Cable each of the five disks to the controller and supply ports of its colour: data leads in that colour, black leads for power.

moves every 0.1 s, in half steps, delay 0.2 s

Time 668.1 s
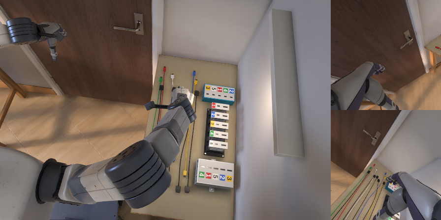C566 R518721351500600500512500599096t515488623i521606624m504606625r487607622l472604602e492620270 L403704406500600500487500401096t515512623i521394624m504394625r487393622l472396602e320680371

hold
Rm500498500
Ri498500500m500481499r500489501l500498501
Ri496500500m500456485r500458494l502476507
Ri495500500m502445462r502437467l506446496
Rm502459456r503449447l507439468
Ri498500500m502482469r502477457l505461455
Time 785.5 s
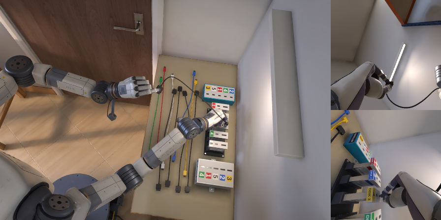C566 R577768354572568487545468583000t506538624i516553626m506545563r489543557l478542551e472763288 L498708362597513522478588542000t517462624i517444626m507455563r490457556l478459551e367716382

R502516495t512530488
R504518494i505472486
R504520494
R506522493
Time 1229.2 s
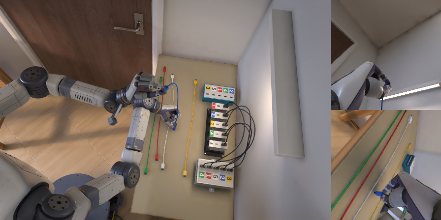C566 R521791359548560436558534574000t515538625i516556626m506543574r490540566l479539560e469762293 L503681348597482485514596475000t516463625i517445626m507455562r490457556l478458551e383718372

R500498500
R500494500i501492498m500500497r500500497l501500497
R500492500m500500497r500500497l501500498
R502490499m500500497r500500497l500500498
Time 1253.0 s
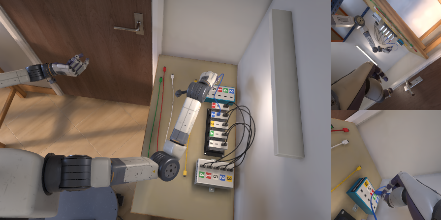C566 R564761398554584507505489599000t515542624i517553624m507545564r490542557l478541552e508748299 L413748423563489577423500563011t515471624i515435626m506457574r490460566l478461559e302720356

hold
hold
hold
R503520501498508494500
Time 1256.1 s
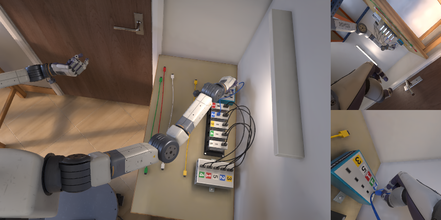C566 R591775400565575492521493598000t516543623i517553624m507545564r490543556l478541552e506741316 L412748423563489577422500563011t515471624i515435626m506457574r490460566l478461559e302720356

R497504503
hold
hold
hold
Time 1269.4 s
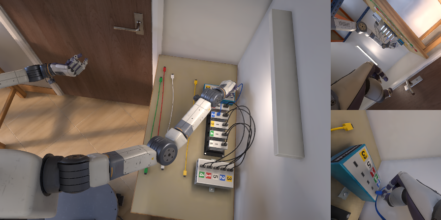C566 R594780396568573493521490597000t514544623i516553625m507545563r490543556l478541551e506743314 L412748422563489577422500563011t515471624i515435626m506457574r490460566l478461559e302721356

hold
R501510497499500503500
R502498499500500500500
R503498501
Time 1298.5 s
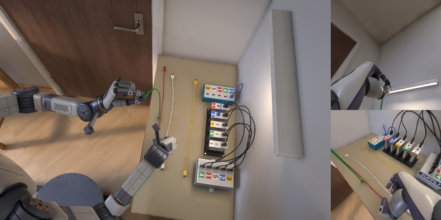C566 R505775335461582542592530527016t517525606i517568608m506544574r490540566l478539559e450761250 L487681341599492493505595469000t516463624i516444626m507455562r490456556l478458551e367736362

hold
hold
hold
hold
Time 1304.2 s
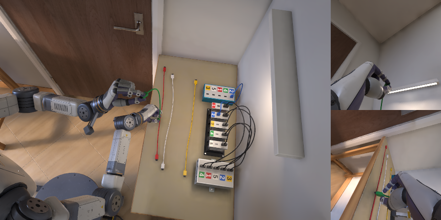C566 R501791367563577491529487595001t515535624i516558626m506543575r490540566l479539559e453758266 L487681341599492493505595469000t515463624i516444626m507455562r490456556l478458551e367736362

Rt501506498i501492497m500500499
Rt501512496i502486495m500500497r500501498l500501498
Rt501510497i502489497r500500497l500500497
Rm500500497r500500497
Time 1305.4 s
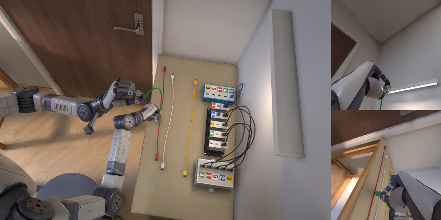C566 R501789367563577491529487595000t517538625i517550625m506544566r490541559l478541553e454757266 L487681341599492493505595469000t515463624i516444626m507455562r490456556l478458551e367736362

Rr500501499
hold
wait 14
R502482499e511494500 L497508503504500500500
R504460500498502501500e517490504 L492518507509498501500
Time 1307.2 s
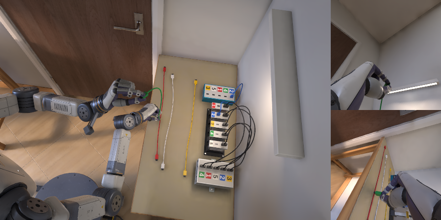C566 R501789367563577491529487595000t517539625i517550625m506545564r490542557l478542552e454757266 L487681341599492493505595469000t515463624i516444626m507455562r490456556l478458551e367736362

R517438500496504501500 L488528513517498504500
R529428497491508504500 L484534519519498505500
R554430494484516508500 L486538529523496508500
R574438493476524511500 L490544534526496511500
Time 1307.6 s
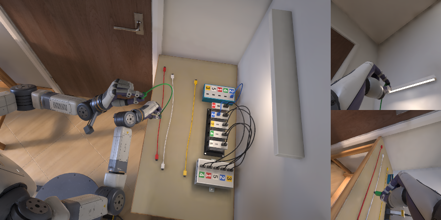C566 R504778366562578487532490594000t517539625i517550625m506545564r490542557l478542552e458755269 L485686344600495494503598479000t515463624i516444626m507455562r490456556l478458551e363736366

R593452490473526515500 L496546540525496514500
R599462485473520515500t499510497r499501499 L500546545523496515500
R603462477476510516500t499509497 L504542548521496515500
R602458471480498514500t500511496i502490496m500500499 L509538550520496518500
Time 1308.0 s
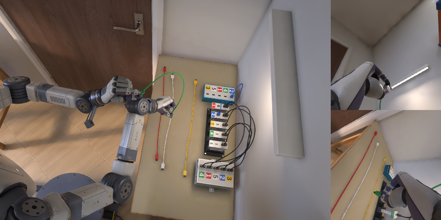C566 R521768363551579465546509588000t517539625i517550625m506545564r490542557l478542552e466745281 L484695352600504497496600495000t515463624i516444626m507455562r490456556l478458551e357732373

R599454468486486514500t500512496i502488496l500500499 L513534551518496519500
R594454466490478513500t500514495i503487495r500500499 L516530552515496518500e496462527
R580458469495476510500t500516494i503485494 L518524547511496517500e502466521
R563464475497478510500t500518493i502483492 L516518541510496513500e504472516
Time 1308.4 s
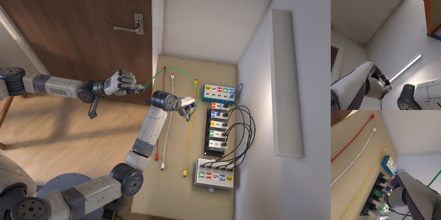C566 R541759357545579459538524589000t517539625i518550625m506545563r490543556l478542551e476733283 L486703362599516501484598508000t515463624i516444626m507455562r490456556l478458551e355725379

R546472480498482507500t499519493i501483492 L512514530506496510500e504482509
R529480487501486504500t500516494i503485494 L508508521505498507500
R516490492501492502500t500511496i502490496 L504504511501498504500
R506496498t500509497i502491497
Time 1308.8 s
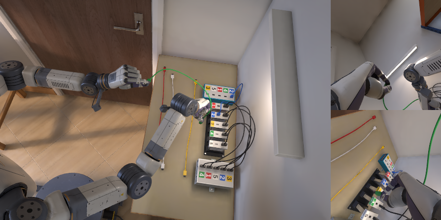C566 R551754353546581464525526593000t516540624i517550625m506545563r490543556l478542551e482727281 L489706369597524504476596512000t515463624i516444626m507455562r490456556l478458551e355721381

Rt500510497
Ri501491497
Rr500500501l501500501
Rm500500501
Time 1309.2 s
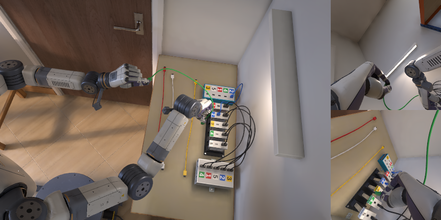C566 R552753352546581465524526593000t517539625i518549625m506545563r490543556l478542551e482727281 L489706369597524505475596512000t515463624i516444626m507455562r490456556l478458551e356721381

hold
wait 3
Re492504507
Re481512518
Re473516525
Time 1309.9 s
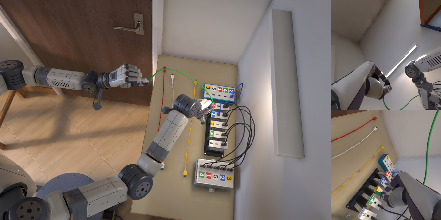C566 R552753352546581465524526593000t517539625i517550625m506545564r490543557l478542552e482727281 L489706369597524505475596512000t515463624i516444626m507455562r490456556l478458551e356721381

Re472516528
Re476512527 L500500500
hold
hold
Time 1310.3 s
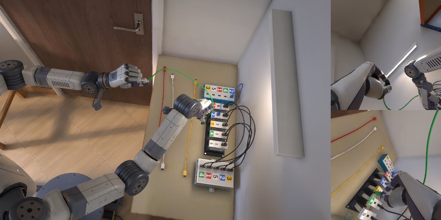C566 R552753352546582465524526594000t517539625i517550625m506545564r490543557l478542552e477730287 L489706369597524505475596512000t515463624i516444626m507455562r490456556l478458551e356721381

R503500497
R517502489507498495500
R533504479513498489500
R551508465519496484500
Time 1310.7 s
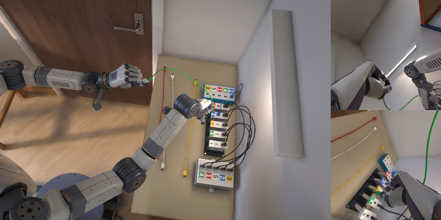C566 R552753352547581465524526594000t517539625i517550625m506545564r490543557l478542552e476731286 L489706369597524505475596512000t515463624i516444626m507455562r490456556l478458551e356721381

R559514460522494481500
R559522460521494481500
R549528466518496485500
R531530479513498489500
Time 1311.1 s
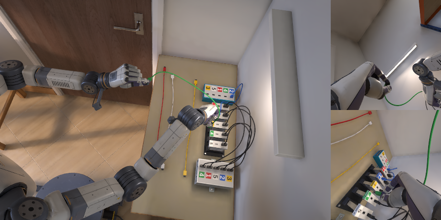C566 R562755346557579478523511597000t517539625i517550625m506545564r490543557l478542552e477736276 L489706369597524505475596512000t515463624i516444626m507455562r490456556l478458551e356721381

R517530489
hold
R501508497
hold
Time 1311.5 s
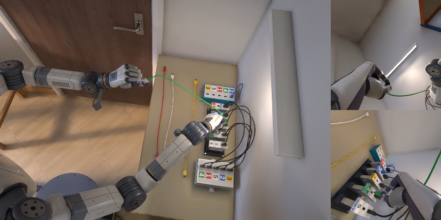C566 R568761342562577484522503598000t517539625i517550625m506545564r490543557l478542552e477739272 L489706369597524505475596512000t515463624i516444626m507455562r490456556l478458551e356721381

hold
hold
hold
Re494502507
R501498502e489504515
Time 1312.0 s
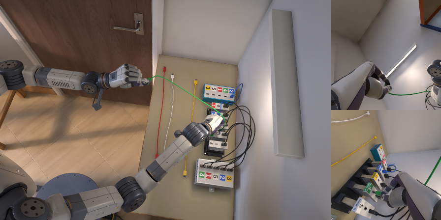C566 R568761342562577484522503598000t517539625i517550625m506545564r490543557l478542552e477739272 L489706369597524505475596512000t515463624i516444626m507455562r490456556l478458551e356721381

Re488504518
hold
R500502500
hold
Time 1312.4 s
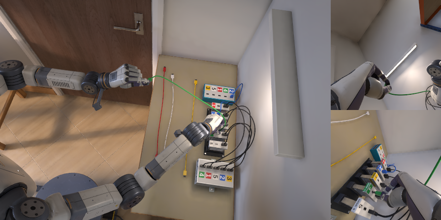C566 R568761342562577484522503598000t517539625i517550625m506545564r490543557l478542552e475740274 L489706369597524505475596512000t515463624i516444626m507455562r490456556l478458551e356721381

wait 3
R500502500
R502506499503500501500
R502506499
R502506499
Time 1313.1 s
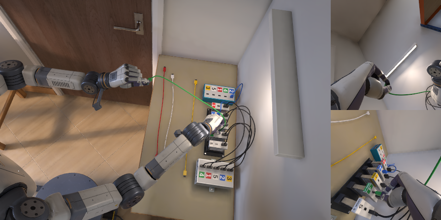C566 R569762342562577484522502598000t517539625i517550625m506545564r490543557l478542552e475740274 L489706369597524505475596512000t515463624i516444626m507455562r490456556l478458551e356721381

R500504500
R500506500
R500506500
R500510500
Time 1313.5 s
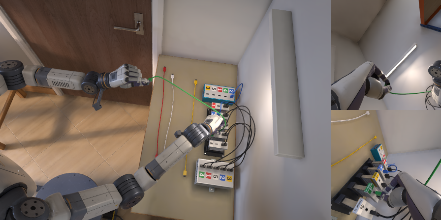C566 R569763342562577485522502598000t516539625i517550625m506545564r490543557l478542552e475740274 L489706369597524505475596512000t515463624i516444626m507455562r490456556l478458551e356721381

R500512500t500512496i502489496m500500499r500500499
R500514500t500514496i502487495
Rt500516495i502485494l500500499
Rt500517494i502484493
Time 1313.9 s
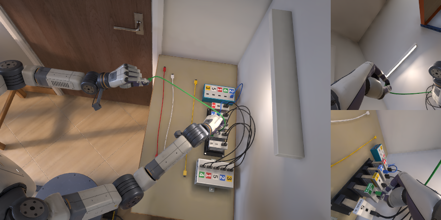C566 R569763342562577485522501598000t516539625i518549625m506545563r490543557l478542552e475740274 L489706369597524505476596512000t515463624i516444626m507455562r490456556l478458551e356721381

Rt501519493i503482492
Rt502520492i504481491
hold
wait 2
R502506499
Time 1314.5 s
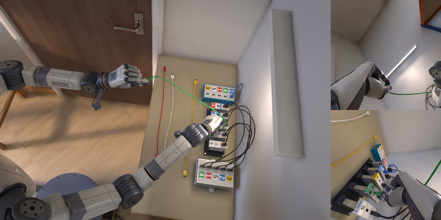C566 R569763342562577485522501598000t515540625i517549625m506545563r490543556l478542551e475740274 L489706369597524505476596512000t515463624i516444626m507455562r490456556l478458551e356721381

R500502500
R500500500
R500498500
hold
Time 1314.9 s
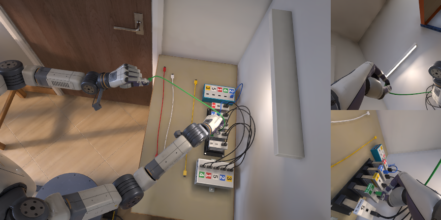C566 R568763342562577485522502598000t515540625i517549625m506545563r490543556l478542551e475740274 L489706369597524505475596512000t515463624i516444626m507455562r490456556l478458551e356721381

Rt501515495i502486494
R500500500t501510497i502490497
Rt500511496i499490496
R501508497498500501500t498514495i496491496
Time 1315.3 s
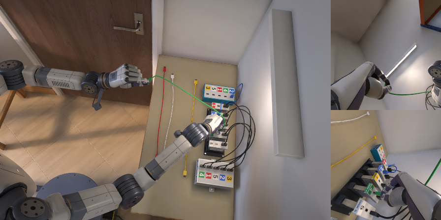C566 R568762342562577485522501598000t518539625i523547625m506545563r490543556l478542551e475740274 L489706369597524505476596512000t515463624i516444626m507455562r490456556l478458551e356721381

R502506499t501513496i499491496
R500506500t503514496i501489496
R500504500t504516495i502488495
R500506500t504519494i502487494
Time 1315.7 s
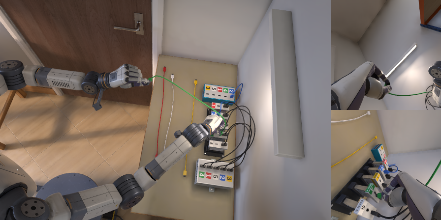C566 R568764342562577484522502598000t512538625i517547624m506545563r490543556l478542551e475740274 L489706369597524505475596512000t515463624i516444626m507455562r490456556l478458551e356721381

R502506499t505520493i503485493
R502504499t505518494i503486494
Rt504515495i501487495
Rt504510497i501492497
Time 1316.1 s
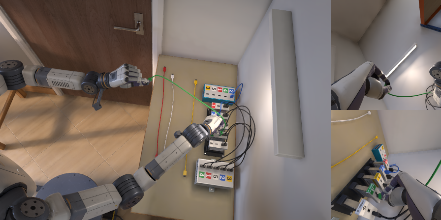C566 R568765342562577485522502598000t511541625i517548625m506545563r490543556l478542551e475740274 L489706369597524505475596512000t515463624i516444626m507455562r490456556l478458551e356721381

Ri501492497
Ri501492497l500500501
Rt505514496i502490496
R500500500t504515495i502488495
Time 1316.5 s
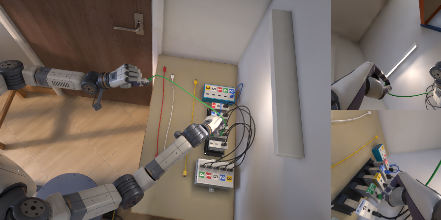C566 R568765342562577484522502598000t511539625i517548624m506545563r490543556l478542551e475740274 L489706369597524505475596512000t515463624i516444626m507455562r490456556l478458551e356721381

Rt505517494i503487494l501500500
Rt505518494i502486494
Rt505519493i503485493
Rt505520493i503483492
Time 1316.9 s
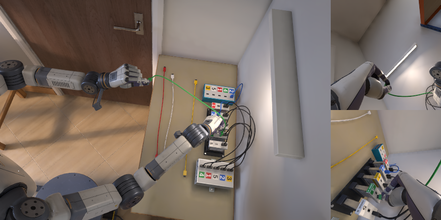C566 R569764342562577484522502598000t511540625i517548625m506545563r490543556l478542551e475740274 L489706369597524505475596512000t515463624i516444626m507455562r490456556l478458551e356721381

Ri503483492
Ri503483492
hold
Rt506519493
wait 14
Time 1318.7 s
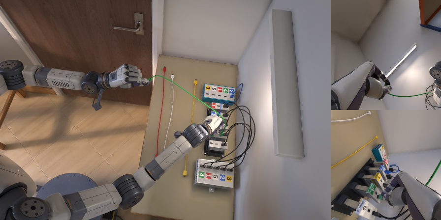C566 R568765342562577485522502598000t510541625i518547624m506545563r490543556l478542551e475740274 L489706369597524505475596512000t515463624i516444626m507455562r490456556l478458551e356721381

hold
hold
hold
hold
hold
hold
hold
hold
hold
hold
hold
hold
hold
hold
hold
hold
hold
hold
hold
hold
hold
hold
hold
hold
hold
hold
hold
hold
hold
hold
hold
hold
hold
hold
hold
hold
Li502513495
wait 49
Ri503484492
Rt506512495i501491496m500500502r500500502l500499501
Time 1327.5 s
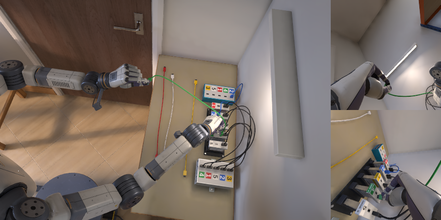C566 R568765342562577485522502598000t510541625i518547624m506545563r490543556l478542551e475740274 L489706369597524505475596512000t515464624i516445626m507455562r490456556l478458551e356721381

Rt505498498i499506500m500499507r500498506l501497503
Rt505489500i498516501m500498508r500498505l501498507
Rt504489500i498516501m500500506r500498507
Rt502491501m500500505l500500504
Rm500500502
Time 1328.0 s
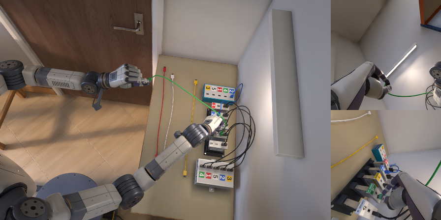C566 R568765342562577484522502598004t515533624i516560625m506543571r490540562l479539557e475740274 L489706369597524505475596512000t515464624i516445626m507455562r490456556l478458551e356721381

Rm500500502r500500502l500500501
R500498500l500500501
R503492501500504500500
R506484500500510500500
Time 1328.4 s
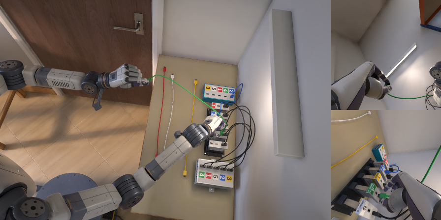C566 R568764342562577484522502598010t515529625i515564626m507544574r490540566l479539559e475740274 L489706369597524505475596512000t515464624i516445626m507455562r490456556l478458551e356721381

R511486502500516500500
R515492501500518500500
R520498501500516500500
R519500499500510500500
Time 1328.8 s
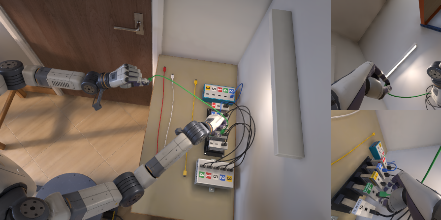C566 R571762342560577479531502595010t515529625i515564626m507544574r490540566l479539560e475738277 L489706369597524505475596512000t515464624i516445626m507455562r490456556l478458551e356721381

R513500499
hold
hold
Rl501500500
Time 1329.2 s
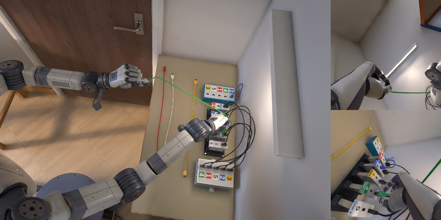C566 R573762342559577476535502594010t515529625i515564626m507544574r490540566l479539560e476736279 L489706369597524505475596512000t515464625i516445626m507455562r490456556l478458551e356721381

hold
hold
R502502499503496501500
R502500499503492501500
R504502499505486502500
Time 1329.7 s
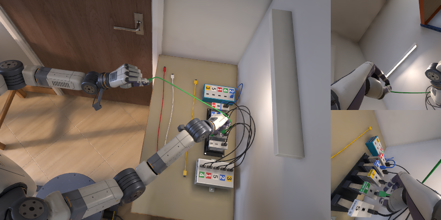C566 R573762342559577477534502594010t515529625i515564626m507544574r490540566l479539560e476736279 L489706369597524505475596512000t515464625i516445626m507455562r490456556l478458551e356721381

R504502499505484502500
R505502496505484502500
R506502498505484502500
R504502499505488502500
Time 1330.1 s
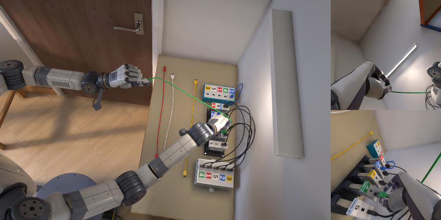C566 R574762342560578486524499597010t515529625i515564626m507544574r490540566l479539560e478736276 L489706369597524505475596512000t515464625i516445626m507455562r490456556l478458551e356721381

R502500499504492500500
R500500500503496501500
Rl500499500
hold
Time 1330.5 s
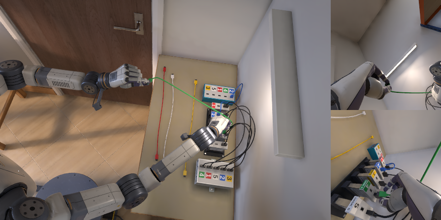C566 R574763342561579492518496598010t515529625i515564626m507544574r490540566l479539560e478736274 L489706369597524505475596512000t515464625i516445626m507455562r490456556l478458551e356721381

Rl499500500
hold
hold
hold
